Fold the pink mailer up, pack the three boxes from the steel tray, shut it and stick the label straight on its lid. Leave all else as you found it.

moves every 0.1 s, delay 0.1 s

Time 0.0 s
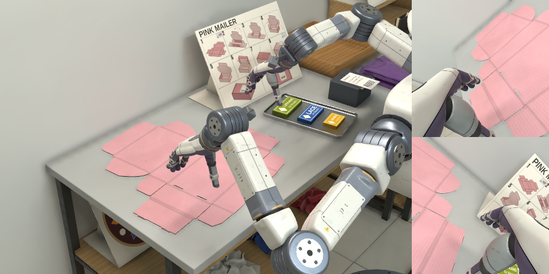C533 R543705623500600500425500567096t515488623i521606624m504606625r487607622l472604602e621663665 L494709529500600500575500434096t515512623i521394624m504394625r487393622l472396602e548709457

hold
R500498500 L500498500
R500494500e500494500 L500494500e500494500
R500487500e500487500 L500487500e500487500
R500480500e500480500 L500480500e500480500
R500475500e500476500 L500475500e499476500
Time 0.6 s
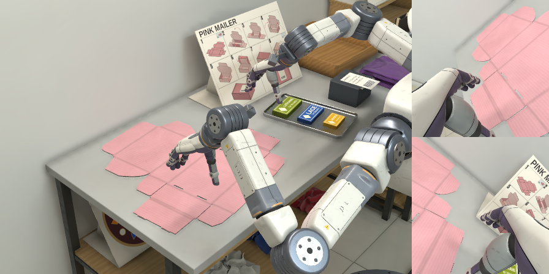C533 R542702623500600500425500567096t515488623i521606624m504606625r487607622l472604602e621659665 L494706529500600500575500434096t515512623i521394624m504394625r487393622l472396602e547705457

R500471500e500474499 L500471500e498473500
R500474500e500476500 L500474500e499475500
R500477500e500477500 L500476500e500477500
R500478500e500477500 L500478500e500478500
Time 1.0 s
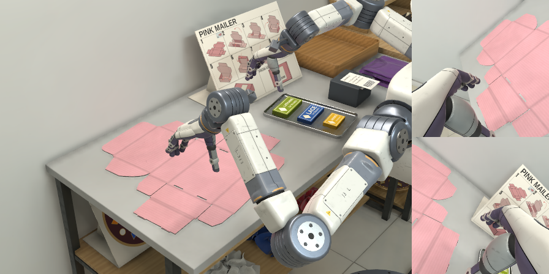C533 R543691623500600500425500567096t515488623i521606624m504606625r487607622l472604602e621649665 L494695529500600500575500434096t515512623i521394624m504394625r487393622l472396602e547695457

R500477500e500477500 L500478500e500477500
R500477500e500477500 L500477500e500477500
R500477500e500477500 L500477500e500477500
R500478500e500477500 L500477500e500477500
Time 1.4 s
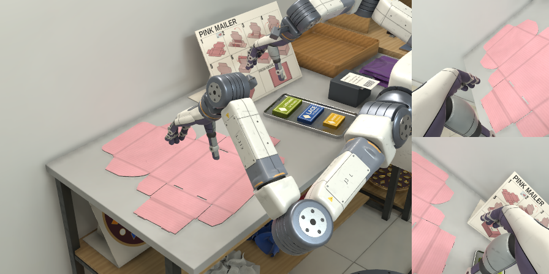C533 R543682623500600500425500567096t515488623i521606624m504606625r487607622l472604602e621640665 L494686529500600500575500434096t515512623i521394624m504394625r487393622l472396602e547686457

R500478500e500477500 L500478500e500477500
R500478500e500478500 L500478500e500478500
R500479500e500479500 L500479500e500479500
R500478500e500479500 L500479500e500479500
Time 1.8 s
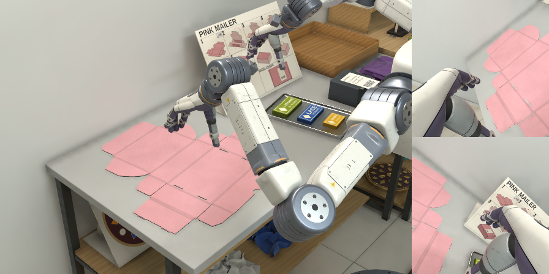C533 R543674623500600500425500567096t515488623i521606624m504606625r487607622l472604602e621631665 L494677529500600500575500434096t515512623i521394624m504394625r487393622l472396602e547677457

R500479500e500479500 L500479500e500479500
R500481500e500480501 L500481500e501480500
R500485500e500481501 L500485500e502483500
R500491500 L500492500e502490500
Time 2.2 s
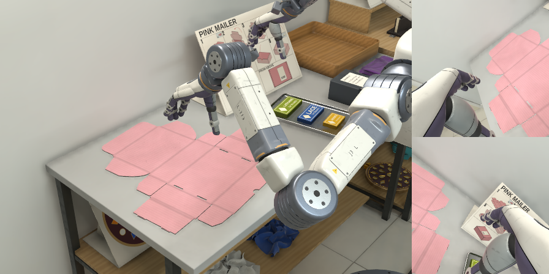C533 R542666623500600500425500567096t515488623i521606624m504606625r487607622l472604602e621623665 L494669529500600500575500434096t515512623i521394624m504394625r487393622l472396602e547669457

R500497500 L500497500
hold
hold
hold
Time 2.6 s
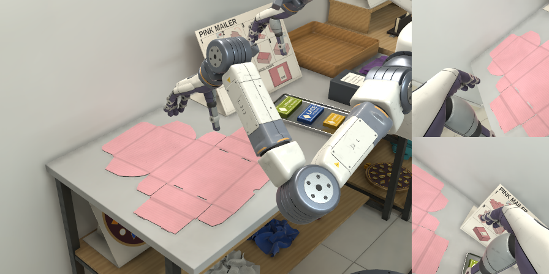C533 R542665623500600500425500567096t515488623i521606624m504606625r487607622l472604602e621622665 L494668529500600500575500434096t515512623i521394624m504394625r487393622l472396602e548668457

hold
B500501500
B500508502
B500521506
B501536511
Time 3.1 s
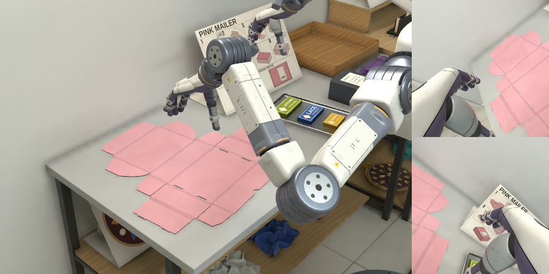C533 R542664622500600499425500566096t515488623i521606624m504606625r487607622l472604602e618622662 L493668528499600499575500434096t515512623i521394624m504394625r487393622l472396602e546668453

B502549514
B502557517
B503561518
B504561518
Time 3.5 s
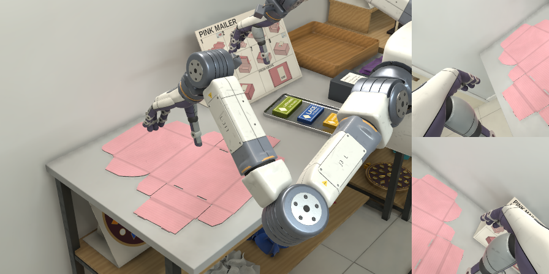C533 R523665601500600500422500563096t515488623i521606624m504606625r487607622l472604602e597622644 L479668505500600500578500437096t515512623i521394624m504394625r487393622l472396602e535668432

B504558517
B505551515
B505541512
B503529509
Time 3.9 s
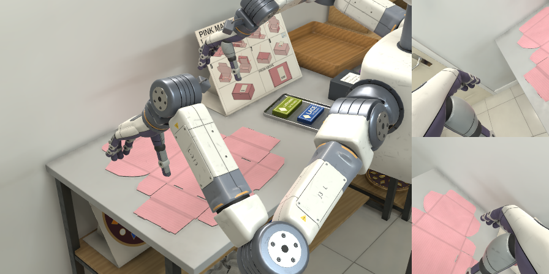C533 R504664578500600500419500559096t515488623i521606624m504606625r487607622l472604602e576622626 L464668480500600500581500441096t515512623i521394624m504394625r487393622l472396602e524668412

B501514505
hold
hold
hold
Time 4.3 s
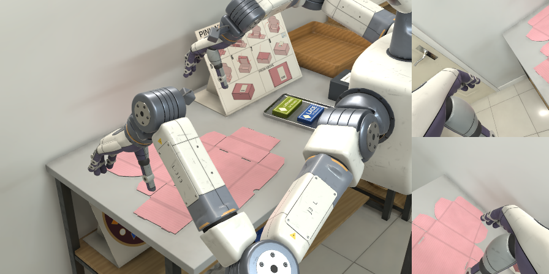C533 R500664572500600500419500558096t515488623i521606624m504606625r487607622l472604602e573622623 L462668474500600500581500442096t515512623i521394624m504394625r487393622l472396602e523668408

hold
hold
hold
hold
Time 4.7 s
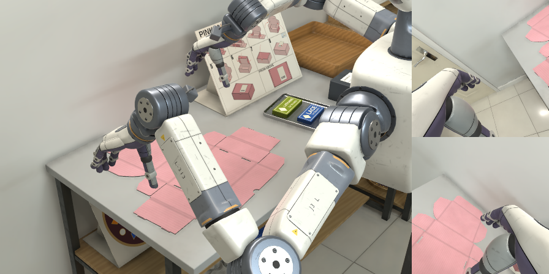C533 R500664573500600500419500558096t515488623i521606624m504606625r487607622l472604602e573622623 L462668474500600500581500442096t515512623i521394624m504394625r487393622l472396602e523668408

hold
hold
hold
hold
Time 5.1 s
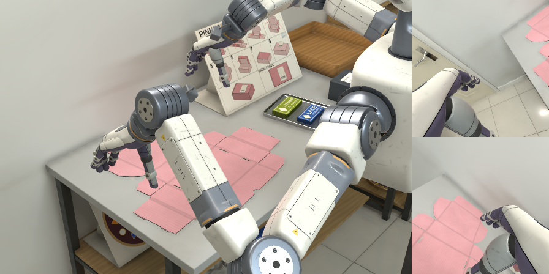C533 R500664573500600500419500558096t515488623i521606624m504606625r487607622l472604602e573622623 L462668475500600500581500442096t515512623i521394624m504394625r487393622l472396602e523668408

Lm500503500
Li498500500m500520498r500513502l500503502
Li496500500m500547483r501546492l502524507
Li495500500m502554459r502560468l506556494
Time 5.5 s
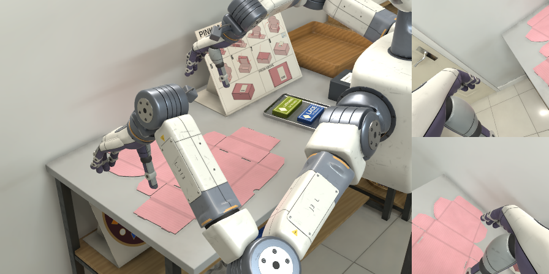C533 R500664573500600500419500558096t515488623i521606624m504606625r487607622l472604602e573622623 L462668475500600500581500442095t515512623i520394624m504409624r488403623l472398604e523668408

Lm503537455r502547450l507559464
Li498500500m502513470r502518457l504535454
Lr501503478l501507469
Lm500500496l500499487
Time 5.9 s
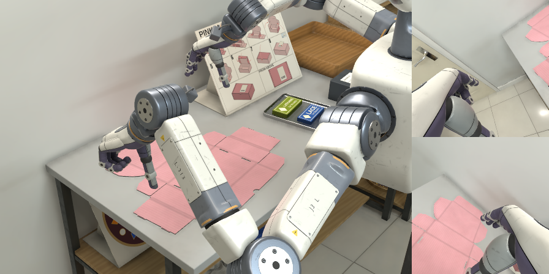C533 R500664573500600500419500558096t515488623i521606624m504606625r487607622l472604602e573622623 L462668475500600500581500442071t515512623i515395624m506456577r490460571l478462568e523668408

Lr500500498l500499496
Rm500497500 Lr500500498l501500498
Ri498500500m500480498r500487501l500497502 Ll501500499
Ri496500500m500453483r500460494l502476507
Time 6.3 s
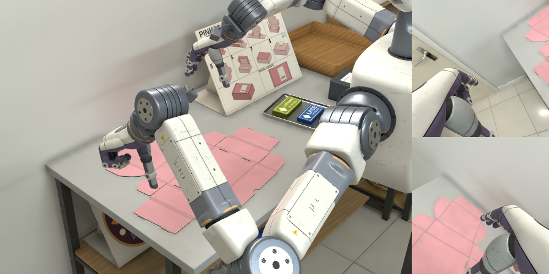C533 R500664573500600500419500558096t515488623i521606624m504604625r487606622l472604602e573622623 L462668475500600500581500442072t515512623i515394624m506456574r490460567l479461560e523668408

Ri495500500m502445459r502440468l506444494
Rm503463455r503452451l507441464
Ri498500500m502487469r502478455l504465454
Rr501496477l501493469
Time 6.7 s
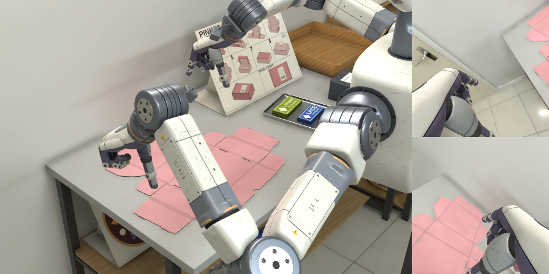C533 R500664573500600500419500558071t515488623i516604624m506544581r490541581l479539582e573622623 L462668475500600500581500442072t515512623i515394624m506456574r490460566l479461560e523668408

Rl500501487
Rr500500498l500501496
R500501499499500500500l501500498
R500503497497500500500l501500499
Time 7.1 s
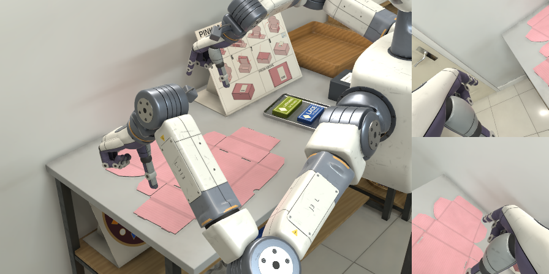C533 R500664573500600500419500558072t515488623i515606624m506544574r490540567l478539561e573622623 L462668475500600500581500442072t515512623i515394624m506456574r490460566l479461560e523668408

R501507492493500499500
R501511486489500498500l500500499e500505502
R502515480484500497500e500508503
R502517475479501496500e500511504
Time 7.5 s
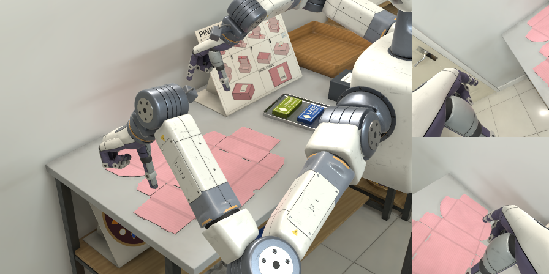C533 R500668568502599489419508558072t515488623i515606624m506544574r490540567l479539560e573624624 L462668475500600500581500442072t515512623i515394624m506456574r490460566l479461560e523668408

R504518469474503495500e500517506
R505516463470505494500e500519506
R507514458465506492500e501522507
R507509455460508490500e502527508
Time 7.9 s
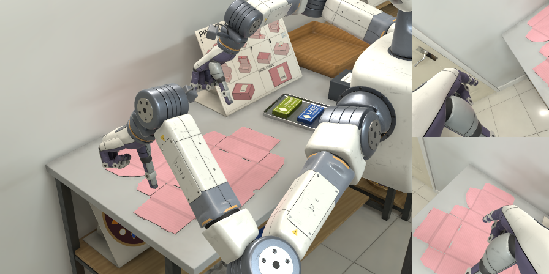C533 R502674554508589455423534554072t515488623i515606624m506544574r490540567l479539560e573632626 L462668475500600500581500442072t515512623i515394624m506456574r490460566l479461560e523668408

R506503454456511488500e503528508
R504495455453515485500e503530507
R500486459450518482500e505534507
R495478466447521478500e506536507
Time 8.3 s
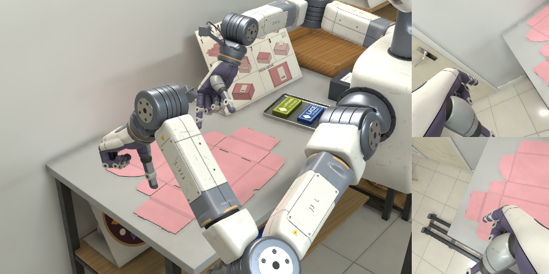C533 R505673535508546412440573533072t515488623i515606624m506544574r490540567l479539560e574643629 L462668475500600500581500442072t515512623i515394624m506456574r490460566l479461560e523668408

R488473477445524475500e509539507
R480470491443527471500e510539506
R472470505441529467500e511541504
R466473519439529463500e512543502
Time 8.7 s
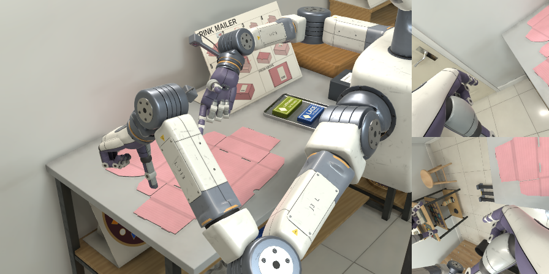C533 R498659526480476405475595482072t515488623i515606624m506544574r490540567l479539560e577657631 L462668475500600500581500442072t515512623i515394624m506456574r490460566l479461560e523668408

R462477531437529460500e512546498
R461485541434528458500e513550494
R464493546433525457500
R468505551432522456500
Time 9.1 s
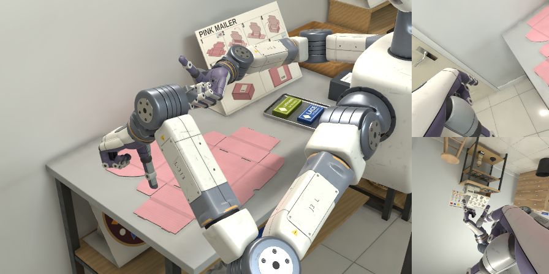C533 R481649541426443463500555417072t515488623i515606624m506544574r490540567l479539560e581675629 L462668475500600500581500442072t515512623i515394624m506456574r490460566l479461560e523668408

R475521551432519456500
R482539549433518455500e516553477
R491555542436516454500e519551475
R500568535439514453500e520546474
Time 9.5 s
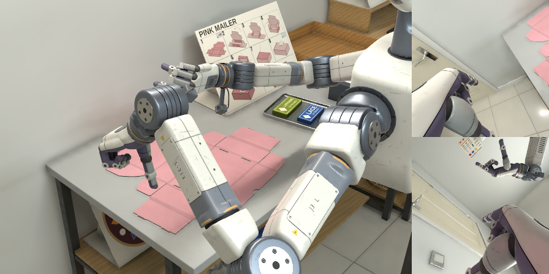C533 R471661562402494519483472405072t515488623i515606624m506544574r490540567l479539560e587694621 L462668475500600500581500442072t515512623i515394624m506456574r490460566l479461560e523668408

R509573529446513455500e521538477
R515574527457512456500e519529483
R520567529472510459500e515518492
R524559532484506462500e511507501
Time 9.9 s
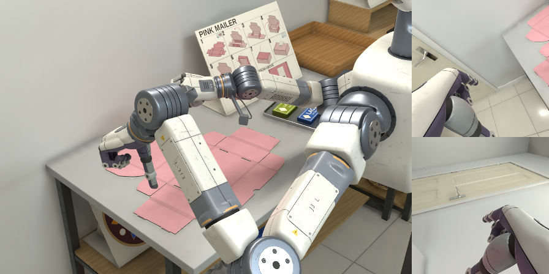C533 R475692574424564515441443443072t515488623i515606624m506544574r490540567l479539560e595705615 L462668475500600500581500442072t515512623i515394624m506456574r490460566l479461560e523668408

R527549534493502465500e508499508
R530539533498498469500e506494511
R532529530500494472500e504492513
R533521526500492475500e504491513
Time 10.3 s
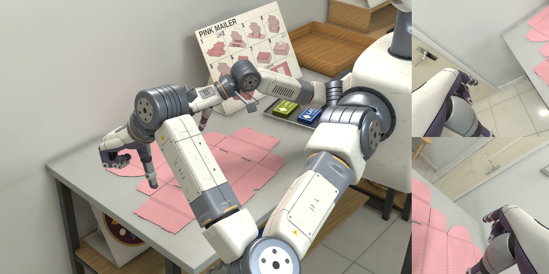C533 R488712587460591509419470449072t515488623i515606624m506544574r490540567l479539560e598704619 L462668475500600500581500442072t515512623i515394624m506456574r490460566l479461560e523668408

R532514522499491479500e503491512
R530509517498490482500e503492510
R528505514498490485500e502493509
R524502511498491487500e501494507
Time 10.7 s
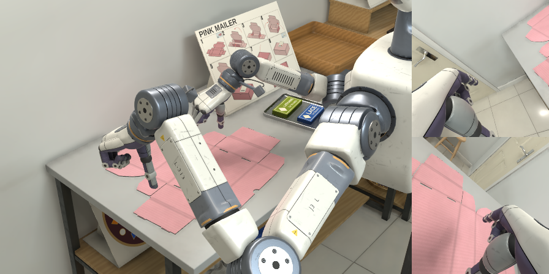C533 R501718595486599504421492439072t515488623i515606624m506544574r490540567l479539560e600702623 L462668475500600500581500442072t515512623i515394624m506456574r490460566l479461560e523668408

R520500509498492490500
R515499506497494493500
R511499504498496495500
R507500503499497497500
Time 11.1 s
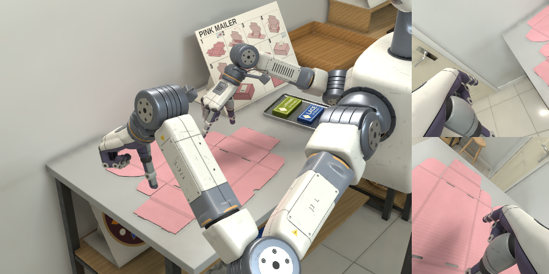C533 R509718598498600500427499432072t515488623i515606624m506544574r490540567l479539560e600700625 L462668475500600500581500442072t515512623i515394624m506456574r490460566l479461560e523668408

hold
hold
hold
hold
Le498505503
